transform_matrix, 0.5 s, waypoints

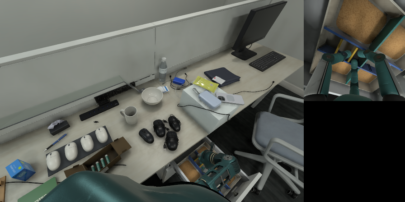R 472 -41 600, 2 -1 -100, -23 -97 0, 20, tips 0 -19 153, 16 9 153, -16 9 153. Base. Head 41 49. Camera 89 51 1471, 49 43 -76, 66 -75 0
matrix: 0.972 -0.235 0.018 0.472 -0.235 -0.972 -0.008 -0.041 0.019 0.003 -1.000 0.600; gripper: 0.020; thumb: 0.000 -0.019 0.153; index: 0.016 0.009 0.153; middle: -0.016 0.009 0.153
base: 0.000 0.000 0.000
head: 0.718 0.858

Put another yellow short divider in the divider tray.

matrix: 0.972 -0.234 0.017 0.471 -0.234 -0.972 -0.007 -0.041 0.019 0.003 -1.000 0.632; gripper: 0.021; thumb: 0.000 -0.018 0.153; index: 0.017 0.009 0.153; middle: -0.017 0.010 0.153
